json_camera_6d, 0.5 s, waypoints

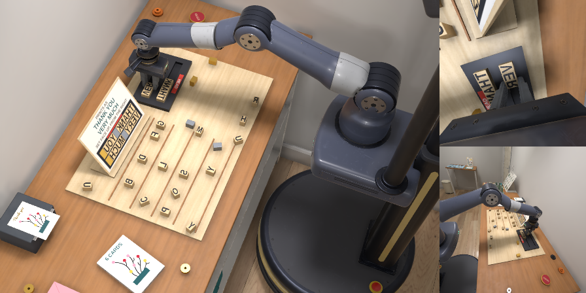R -218 -197 2008, -4 54 84, -95 -29 15, 24. Base. Camera 1617, 4 -55 -84
{"arm": {"position": [-0.218, -0.197, 2.008], "rotation": [-0.321, 0.788, -0.526, -0.946, -0.288, 0.145], "gripper": 0.024}, "base": [0.000, 0.000, 0.000]}

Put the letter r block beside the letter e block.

{"arm": {"position": [-0.218, -0.196, 2.009], "rotation": [-0.321, 0.787, -0.527, -0.946, -0.289, 0.145], "gripper": 0.035}, "base": [0.000, 0.000, 0.000]}
